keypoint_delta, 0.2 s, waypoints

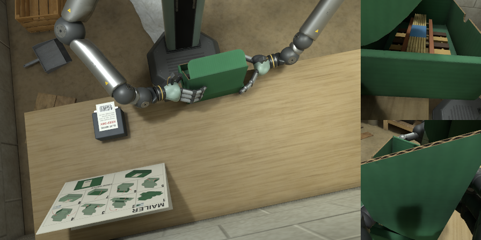R 65 1023 352, 88 33 34, 44 -32 -84, 65, tips 0 -40 145, 23 46 147, 0 42 147, -23 44 146. L 243 1108 432, -94 27 -22, -23 0 97, 126, tips 0 90 135, 23 -93 135, 0 -88 137, -23 -87 138. Base. Camera 2009, 0 98 20, 100 0 0

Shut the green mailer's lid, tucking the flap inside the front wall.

R487491487488495527508501487t500487500i500511500m500510500r500510500 L500500500499500499500501499t500481509i500502501m500512506r500512506 B500500500
